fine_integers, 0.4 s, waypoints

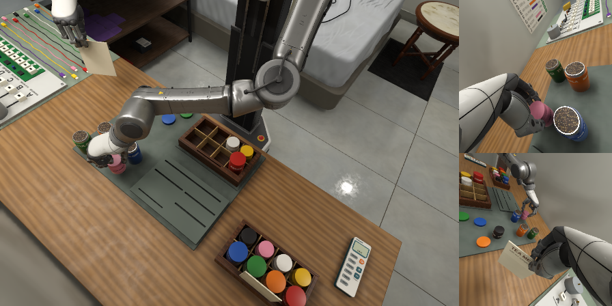R 524 -307 222, 0 0 -100, 77 64 1, 0, tips 18 46 133, 25 60 134, 7 58 132, -11 43 71. L 731 20 89, 0 0 -100, -71 71 0, 35, tips 14 -24 134, 26 -75 135, 6 -75 136, -11 -43 65. Base. Camera 858 465 770, -47 -24 -85, -59 80 10
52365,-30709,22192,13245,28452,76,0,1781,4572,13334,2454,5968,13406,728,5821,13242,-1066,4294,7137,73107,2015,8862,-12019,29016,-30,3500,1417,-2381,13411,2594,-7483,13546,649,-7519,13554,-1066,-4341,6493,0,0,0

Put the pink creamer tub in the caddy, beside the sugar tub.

52343,-30698,22214,13243,28442,62,0,2204,6593,12449,2291,4976,12996,615,4919,12763,-1064,4293,7145,71657,2908,16687,-12516,28818,13,2041,1803,-6296,11960,2298,-5311,12851,586,-5365,12714,-1069,-4502,6095,1,1,-1
